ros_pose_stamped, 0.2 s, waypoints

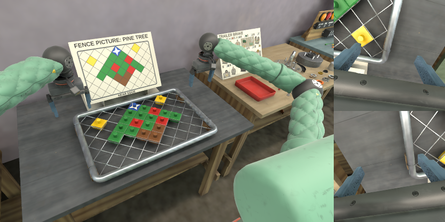R 659 -520 151, 0 0 -100, 25 97 0, 110. L 809 80 177, 0 0 -100, 22 98 0, 110. Base. Camera 142 245 710, 53 -55 -65, -67 -73 7
right_pose: {position: {x: 0.6588, y: -0.5197, z: 0.1515}, orientation: {x: 0.124, y: 0.992, z: -0.001, w: 0.001}}
right_gripper: {position: 0.1100}
left_pose: {position: {x: 0.8094, y: 0.0797, z: 0.1769}, orientation: {x: 0.111, y: 0.994, z: 0.000, w: 0.000}}
left_gripper: {position: 0.1100}
base: {forward: 0.0000, left: 0.0000, turn_left: 0.000}

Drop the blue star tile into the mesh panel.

right_pose: {position: {x: 0.6588, y: -0.5200, z: 0.1511}, orientation: {x: 0.124, y: 0.992, z: -0.001, w: 0.000}}
left_pose: {position: {x: 0.8101, y: 0.0899, z: 0.1795}, orientation: {x: 0.111, y: 0.994, z: 0.000, w: 0.000}}
